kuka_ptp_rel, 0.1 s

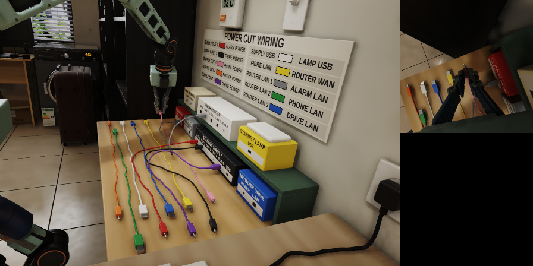R joints -20 54 19 73 0 42 -54, 564 405 807, 4 32 -95, 99 -11 0, 11. Torso joints 288. Camera 307 -653 1129, 36 86 -36, 93 -36 8

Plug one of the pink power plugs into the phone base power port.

PTP_REL {A1 -1.27, A2 -2.26, A3 -1.58, A4 0.88, A5 0.47, A6 0.18, A7 4.56}
GRIP(0.0)
